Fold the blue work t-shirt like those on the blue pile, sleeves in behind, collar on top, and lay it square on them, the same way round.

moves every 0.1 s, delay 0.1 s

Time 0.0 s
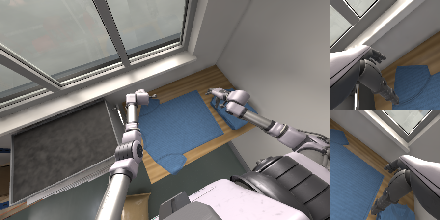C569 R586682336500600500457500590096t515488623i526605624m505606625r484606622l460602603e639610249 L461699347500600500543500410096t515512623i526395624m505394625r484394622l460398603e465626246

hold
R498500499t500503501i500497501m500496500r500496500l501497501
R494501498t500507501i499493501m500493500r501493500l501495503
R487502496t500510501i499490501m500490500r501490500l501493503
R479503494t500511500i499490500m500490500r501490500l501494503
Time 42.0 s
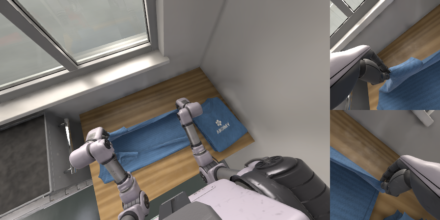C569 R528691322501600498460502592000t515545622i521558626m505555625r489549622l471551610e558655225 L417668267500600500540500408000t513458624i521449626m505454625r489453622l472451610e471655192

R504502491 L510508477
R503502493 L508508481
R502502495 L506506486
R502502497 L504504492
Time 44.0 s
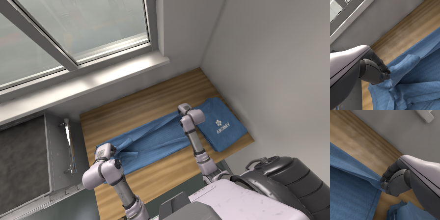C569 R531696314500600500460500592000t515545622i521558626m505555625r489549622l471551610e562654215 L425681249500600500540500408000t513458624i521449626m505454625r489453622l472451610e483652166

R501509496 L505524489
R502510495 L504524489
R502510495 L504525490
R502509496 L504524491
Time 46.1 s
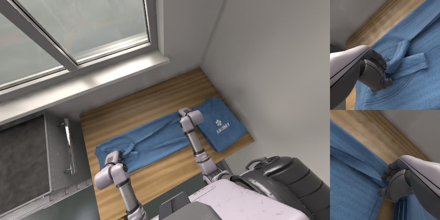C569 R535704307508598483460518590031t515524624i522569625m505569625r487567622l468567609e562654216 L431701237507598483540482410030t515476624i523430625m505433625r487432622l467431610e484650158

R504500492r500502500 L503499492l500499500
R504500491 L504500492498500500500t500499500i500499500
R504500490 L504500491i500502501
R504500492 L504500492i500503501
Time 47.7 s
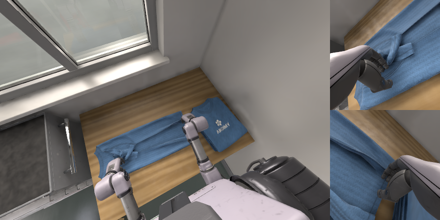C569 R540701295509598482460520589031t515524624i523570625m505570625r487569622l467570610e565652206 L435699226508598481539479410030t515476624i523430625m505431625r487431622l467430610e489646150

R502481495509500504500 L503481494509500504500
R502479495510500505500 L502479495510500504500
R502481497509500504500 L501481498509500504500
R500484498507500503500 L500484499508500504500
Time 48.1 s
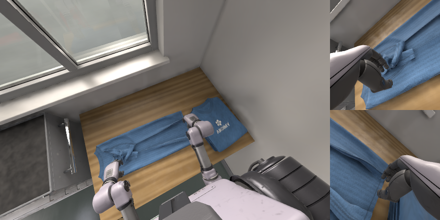C569 R540693294503600495459506591031t515524624i523570625m505570625r487569622l467570610e566649197 L436690225502600495540494409030t515476624i523430625m505431625r487430622l467430610e493641143

R500491500504500502500 L500491499
hold
L500500501
R500500500
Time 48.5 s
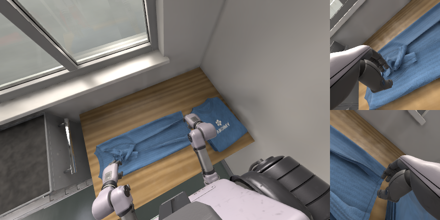C569 R540690294500600500459500591031t515524624i523570625m505570625r487569622l467570610e566648194 L436687224499600500540500408030t515476624i522430625m505431625r487430622l467430610e495638139

hold
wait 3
R500500499
hold
hold
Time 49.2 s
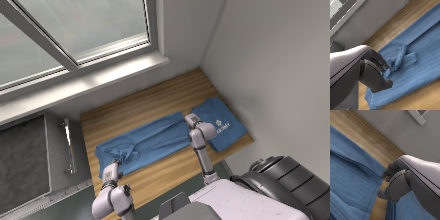C569 R540690294500600500459500591031t515524624i523570625m505570625r487569622l467570610e566647193 L436687225500600500540500408030t515476624i522430625m505431625r487430622l467430610e495638140

hold
R500498500 L500498500
R500493500e499492499 L500493500e499492499
R500485500e500484500 L500485500e499483499
R500478501e500479500 L500478500e500478499
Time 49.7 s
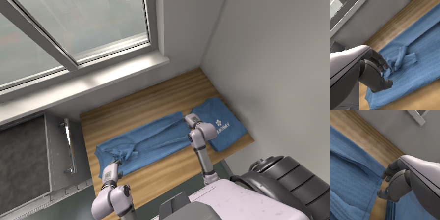C569 R540689293500600500459500591031t515524624i523570625m505570625r487569622l467570610e566647193 L436687225500600500540500408030t515476624i522430625m505431625r487430622l467430610e495638140

R500474500e498478500 L500474500e501478500
R500475500e498478499 L500475500e501478500
R500476500e499478500 L500476500e500478500
R500479500e500479500 L500478500e500479500
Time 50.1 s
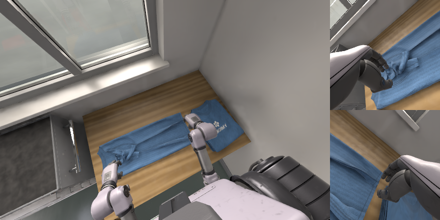C569 R540688293500600500459500591031t515524624i523570625m505570625r487569622l467570610e565647193 L436685225500600500540500408030t515476624i522430625m505431625r487430622l467430610e495638140

R500479500e500479500 L500479500e500479500
R500480500e500479499 L500480500e500479499
R500480500e500479499 L500480500e500479499
R500483500e501479499 L500483500e499479499
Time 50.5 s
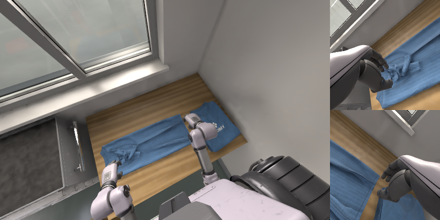C569 R540688293500600500459500591031t515524624i523570625m505570625r487569622l467570610e565647193 L436685225500600500540500408030t515476624i522430625m505431625r487430622l467430610e495638140

R500489500e502482499 L500489500e499482499
hold
R500500500
hold
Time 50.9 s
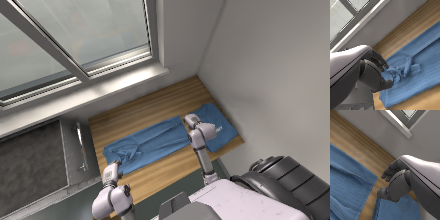C569 R540690293500600500459500591031t515524624i523570625m505570625r487569622l467570610e566647193 L436687224500600500540500408030t515476624i522430625m505431625r487430622l467430610e495638140

hold
hold
B500501499
B499503495
B499506488
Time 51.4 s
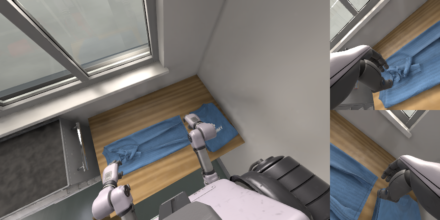C569 R540690294500600500459500591031t515524624i523570625m505570625r487569622l467570610e566647193 L436687224500600500540500408030t515476624i522430625m505431625r487430622l467430610e495638140

B500510481
B500514474
B500517468
B500520462
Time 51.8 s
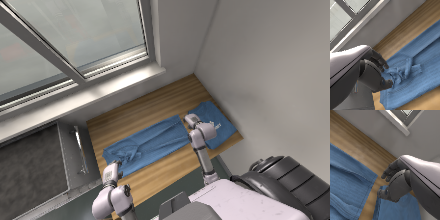C568 R540690294500600500459500591031t515524624i523570625m505570625r487569622l467570610e566647193 L436687225500600500540500408030t515476624i522430625m505431625r487430622l467430610e495638140

B500523456
B500527450
B500530444
B501532439
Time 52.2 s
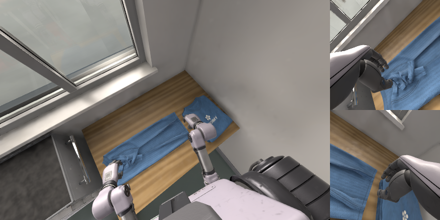C569 R540690294500600500459500591031t515524624i523570625m505570625r487569622l467570610e566647193 L436687225500600500540500408030t515476624i522430625m505431625r487430622l467430610e495638140

B501534436
B501537431
B501539428
B501540423
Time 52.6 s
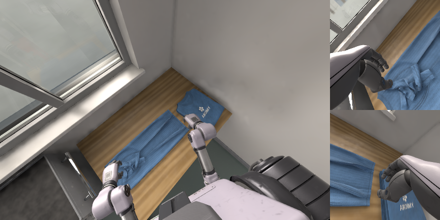C569 R540690294500600500459500591031t515524624i523570625m505570625r487569622l467570610e566647193 L436687224499600500540500408030t515476624i523430625m505431625r487430622l467430610e495638140

B502542421
B502543419
B502544416
B502544416
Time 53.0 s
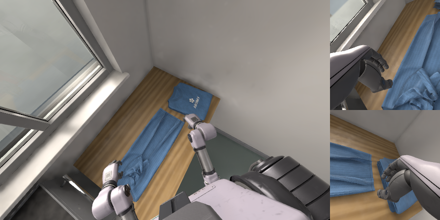C569 R540690294500600500459500591031t515524624i523570625m505570625r487569622l467570610e566647193 L436687224500600500540500408030t515476624i522430625m505431625r487430622l467430610e495638140

B502546414
B501545415
B501545414
B502544416
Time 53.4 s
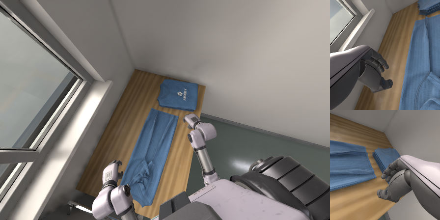C569 R540690293500600500459500591031t515524624i523570625m505570625r487569622l467570610e566647193 L436687224499600500540500408030t515476624i522430625m505431625r487430622l467430610e495638140

B502544417
B502543419
B501541423
L501500501 B501540426
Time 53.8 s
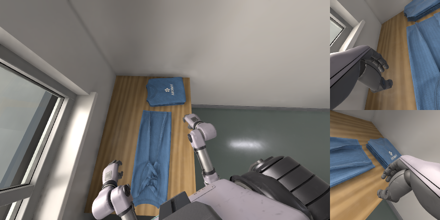C569 R540690293500600500459500591031t515524624i523570625m505570625r487569622l467570610e566647193 L436687224499600500540500408030t515476624i522430625m505431625r487430622l467430610e495638140

B501538428
B501535433
B501534436
B501531442
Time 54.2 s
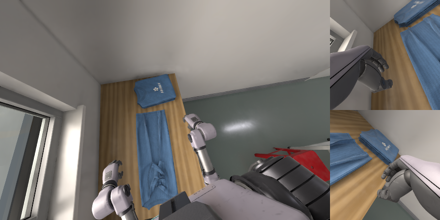C569 R540690293500600500459500591031t515524624i523570625m505570625r487569622l467570610e566647193 L436687225500600500540500408030t515476624i523430625m505431625r487430622l467430610e495638140

B500528447
B500525452
B500522458
B500519465
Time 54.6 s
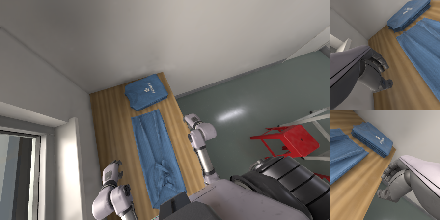C569 R540690293500600500459500591031t515524624i523570625m505570625r487569622l467570610e566647193 L436687225500600500540500408030t515476624i522430625m505431625r487430622l467430610e495638140

B500516471
B500512477
B499508484
B499505490
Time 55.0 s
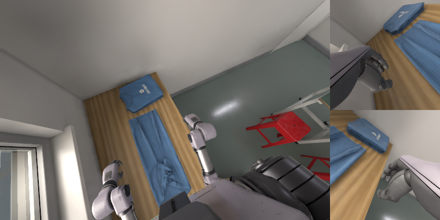C569 R540690293500600500459500591031t515524624i523570625m505570625r487569622l467570610e566647193 L436687224499600500540500408030t515476624i522430625m505431625r487430622l467430610e495638140

hold
hold
hold
hold
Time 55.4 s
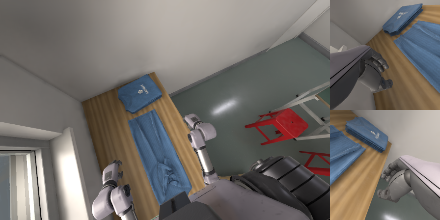C569 R540690294500600500459500591031t515524624i523570625m505570625r487569622l467570610e566647193 L436687225500600500540500408030t515476624i522430625m505431625r487430622l467430610e495638140

hold
hold
R499500502 L499500503
R496501504500499500500 L498501506500501500500
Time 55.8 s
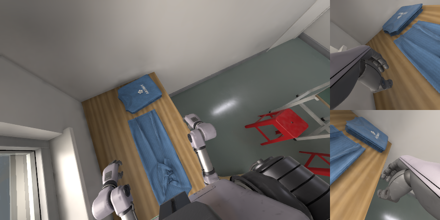C569 R540690294500600500459500591031t515524624i523570625m505570625r487569622l467570610e566647193 L436687225500600500540500408030t515476624i522430625m505431625r487430622l467430610e495638140

R493502508499497501500 L496502511
R489504511499496501500 L494503516500502499500
R486505516499495501500 L493505523501503498500
R481506519499494502500 L490506528501503498500
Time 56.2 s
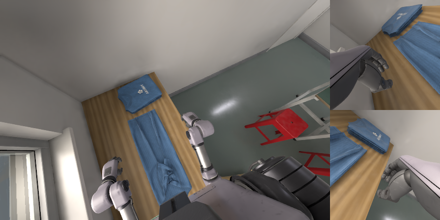C569 R537691297500600499455501589031t515524624i523570625m505570625r487569622l467570610e565649198 L434688230501600500538500407030t515476624i522430625m505431625r487430622l467430610e492642144

R478508522499492503500 L490508534500503499500
R475509524499491503500 L490510538500504499500
R474510525498491503500 L491511540501505498500
R472512523498491503500 L490511539501505498500
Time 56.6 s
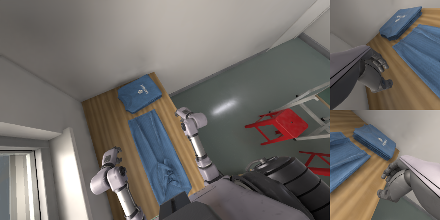C569 R527695307496600497445501583031t515524624i523570625m505570625r487569622l467570610e562653210 L430692245503600500533499406030t515476624i523430625m505431625r487430622l467430610e484649156

R472513522498490503500 L492513539501505498500
R472513522499490503500 L493514539501505498500
R472513521499491503500 L494514540501504498500
R472514519498491502500 L495514539501504498500
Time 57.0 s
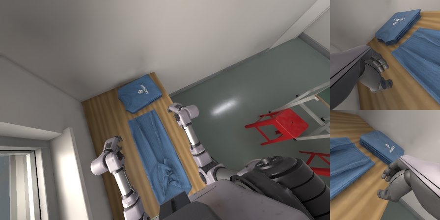C569 R514701316493600493433500574031t515524624i523570625m505570625r487569622l467570610e557655224 L426698262506600501526499403030t515476624i522430625m505431625r487430622l467430610e476654171

R472514519498491502500 L496515538501505498500
R471515518499491502500 L496516537501506499500
R470516516499491502500 L498517538501506499500
R469517515499491502500 L499518539500506499500
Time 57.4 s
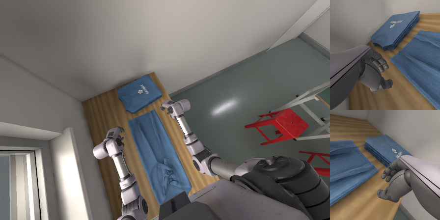C569 R502707324492599489423501564031t515524624i523570625m505570625r487569622l467570610e551654238 L425705279509600501518500402030t515476624i522430625m505431625r487430622l467430610e470655187

R469518515499491501500 L501519539501506499500
R469518513499491501500 L503520537501506499500
R470519510499491501500 L504522535500506498500
R472520509500493500500 L505522533500506499500
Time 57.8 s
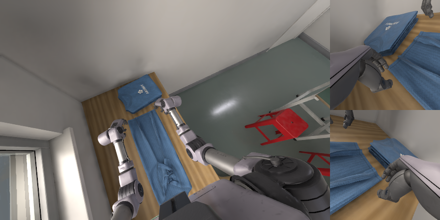C569 R488715330492599486415500553031t515524624i523570625m505570625r487569622l467570610e542650251 L425714296511599500508499400030t515476624i522430625m505431625r487430622l467430610e464653203

R475519507503496499500 L506521528501504502500
R478517504505499498500 L507520522500501505500
R483515501505500497500 L507518516500500505500
R487512501505500498500 L505514513500500505500
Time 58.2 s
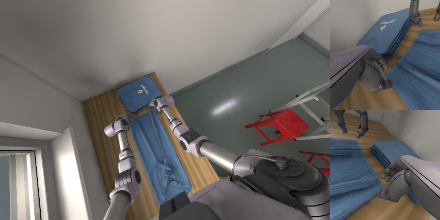C569 R477723333495599490412500548031t515524624i523570625m505570625r487569622l467570610e534643261 L428723307508600500504499400030t515476624i523430625m505431625r487430622l467430610e461648217

R491508501503500499500 L503509509
R495505500502500499500 L503505505500500502500
R498502501 L501502502
hold
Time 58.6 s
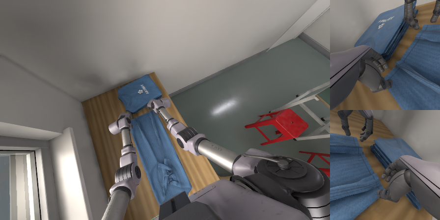C569 R474726333496600494412500548031t515524624i523570625m505570625r487569622l467570610e530641263 L429726311504600500504499400030t515476624i522430625m505431625r487430622l467430610e461645222

hold
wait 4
R500500501
hold
hold
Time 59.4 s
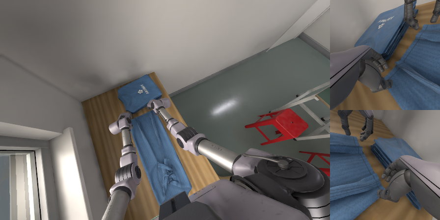C569 R474727334497600494412500548031t515524624i523570625m505570625r487569622l467570610e530640263 L429726311504600500504500400030t515476624i522430625m505431625r487430622l467430610e461645222

hold
R500502498 L501503499
R500504497501500499500 L502505499501500501500
R500506495502500499500 L503506498501500502500
R500507495503500499500 L503507497500500502500
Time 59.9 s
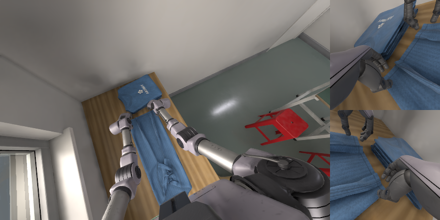C569 R474727333497600495412500548031t515524624i523570625m505570625r487569622l467570610e529640263 L429727311503600500504500400030t515476624i522430625m505431625r487430622l467430610e461645222

R500507495503500499500 L503507497
R500505497502500499500 L502505498500500501500
R500502498 L501503499
hold
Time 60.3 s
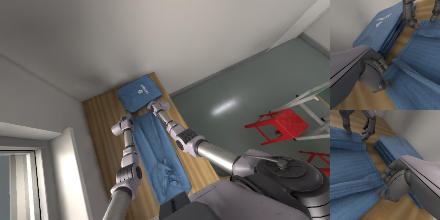C569 R474730331499600498412500548031t515524624i523570625m505570625r487569622l467570610e529641261 L430730309501600500504500400030t515476624i522430625m505431625r487430622l467430610e462646222

hold
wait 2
R500502500 L500501500
R500503500 L500502500
R500503500 L500503500
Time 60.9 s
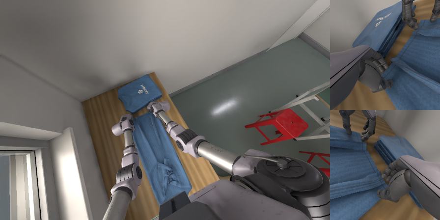C569 R474730331499600498412500548031t515524624i523570625m505570625r487569622l467570610e529641261 L430731309501600500504500400030t515476624i522430625m505431625r487430622l467430610e462646222

R500503500 L500503500
R500503500 L500503500
R500503500 L500504500
R500504500 L500504500
